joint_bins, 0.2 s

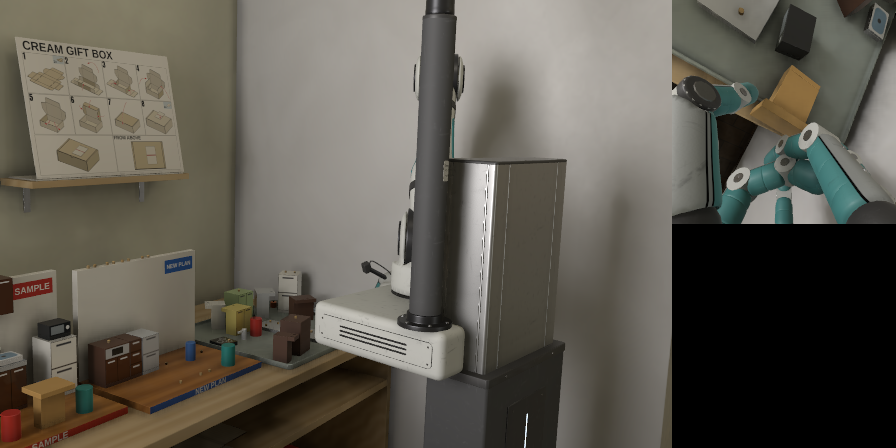R joints 56 21 144 97 31 -46, 377 -240 55, 58 5 -81, -16 -97 -17, 91, tips 0 -51 147, -14 4 121, 30 41 147, -35 48 147, 20 7 92. Torso joints 636. Base. Camera -687 1110 534, 66 -74 -14, -74 -67 3

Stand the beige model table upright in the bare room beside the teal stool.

127 135 128 145 127 112 147 128 128 128 128 128 128 128 128 128 128 128 128 128 128 128 128 128 128 128
